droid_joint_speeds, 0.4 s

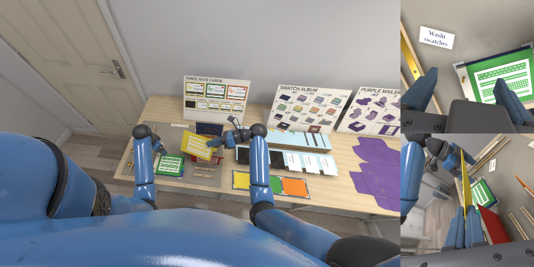R joints -8 10 99 66 -101 142, 449 38 231, -18 88 -45, 85 -9 -52, 5. L joints 21 -2 111 5 -102 -42, 428 326 96, 15 -3 -99, -39 -92 -2, 92. Torso joints 748. Base. Head 11 57. Camera 99 14 860, 53 11 -84, 20 -98 0

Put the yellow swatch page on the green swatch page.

[-0.05, 0.22, -0.52, 0.17, 0.13, 0.45, 1.00, 0.02, -0.03, 0.15, 0.14, 0.07, -0.67, 0.00, 0.000, 0.000, 0.000, 0.000, 0.00, 0.00]
